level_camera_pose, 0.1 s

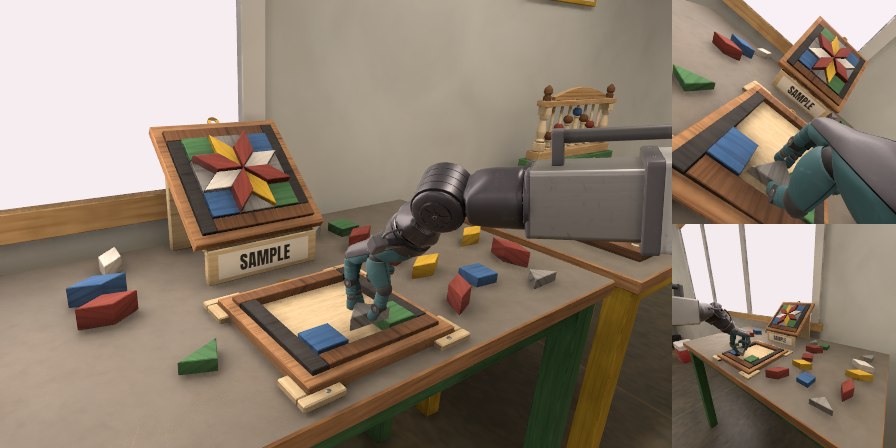R 58 373 677, -3 100 -1, -58 -1 82, 26, tips 16 24 122, 24 64 123, 6 65 123, -8 29 65, -17 31 57. Base. Camera 1281, 2 34 94, 100 -5 0
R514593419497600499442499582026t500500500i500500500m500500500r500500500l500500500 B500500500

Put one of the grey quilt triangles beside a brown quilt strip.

R514594419497600499442499582011t501514496i499493499m500493498r500500499l500500501
